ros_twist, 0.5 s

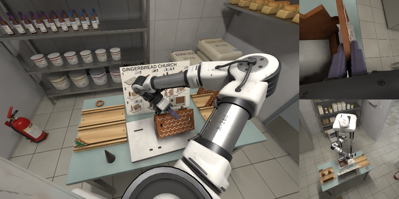R 609 17 155, -1 -78 -63, -68 -46 57, 8. Base. Head 19 47. Camera 245 26 637, 64 22 -73, 32 -95 0

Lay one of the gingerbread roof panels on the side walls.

twist: {linear: {x: 0.016, y: 0.010, z: -0.012}, angular: {x: 0.00, y: 0.00, z: 0.00}}
gripper: {position: 0.008}
cmd_vel: {linear: {x: 0.000, y: 0.000}, angular: {z: 0.000}}
head: {pan: 0.00, tilt: 0.00}
